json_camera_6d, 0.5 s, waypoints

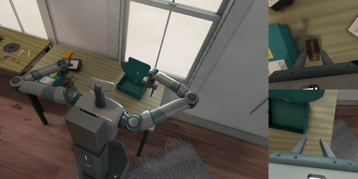R 116 35 1606, -11 62 78, 91 38 -18, 60. L -605 -38 1681, -10 62 78, 92 36 -16, 52. Base. Camera 2178, 11 -62 -77
{"right": {"position": [0.116, 0.035, 1.606], "rotation": [0.405, -0.684, 0.606, 0.907, 0.382, -0.175], "gripper": 0.060}, "left": {"position": [-0.605, -0.038, 1.681], "rotation": [0.379, -0.699, 0.606, 0.919, 0.359, -0.161], "gripper": 0.052}, "base": [0.000, 0.000, 0.000]}

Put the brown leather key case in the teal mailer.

{"right": {"position": [0.137, 0.081, 1.573], "rotation": [0.405, -0.682, 0.609, 0.908, 0.381, -0.177], "gripper": 0.060}, "left": {"position": [-0.475, -0.072, 1.694], "rotation": [0.387, -0.693, 0.608, 0.916, 0.366, -0.166], "gripper": 0.047}, "base": [0.000, 0.000, 0.001]}
